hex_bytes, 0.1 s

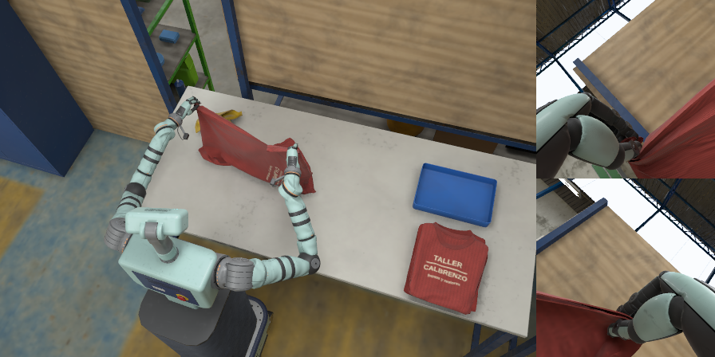R -49 1621 1087, 12 57 81, 8 -82 57, 0, tips 13 32 106, 18 42 105, 3 39 105. L -469 1652 1369, 47 57 67, -33 82 -47, 1, tips 15 -34 103, 17 -48 105, 4 -47 105. Base. Camera 2877, -8 86 51, 100 9 0

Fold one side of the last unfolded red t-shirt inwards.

81A7847D882F8157FCFF480080080080080080080080080081A8948017D07FC800FFF800800800800800800800800800800800800
